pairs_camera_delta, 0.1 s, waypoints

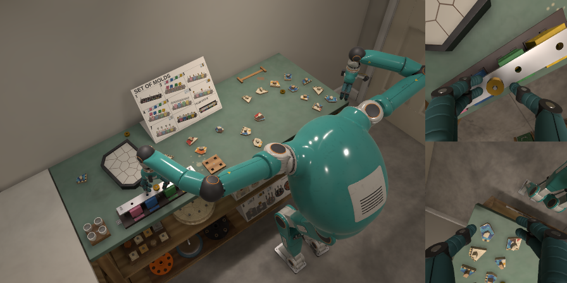R 684 -252 1778, 8 64 76, -46 70 -55, 67, tips 0 -43 145, 12 42 147, -12 42 147. L -243 199 1507, 5 64 77, 100 -2 -5, 46, tips 0 32 145, 12 -31 146, -12 -30 146. Base. Camera 1354, -7 -64 -76

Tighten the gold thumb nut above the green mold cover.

R: position x=+0 y=+0 z=+1 rotation rx=-0.7 ry=-0.3 rz=+0.1 grip=+1 thumb thumb_x=+0 thumb_y=+0 thumb_z=+0 index index_x=+0 index_y=+0 index_z=+0 middle middle_x=+0 middle_y=+0 middle_z=+0 | L: position x=-6 y=-1 z=+0 rotation rx=-0.1 ry=-0.6 rz=-0.7 grip=-1 thumb thumb_x=+0 thumb_y=+0 thumb_z=+0 index index_x=+0 index_y=+0 index_z=+0 middle middle_x=+0 middle_y=+0 middle_z=+0 | base forward=+0 left=+0 turn_left=+0.0
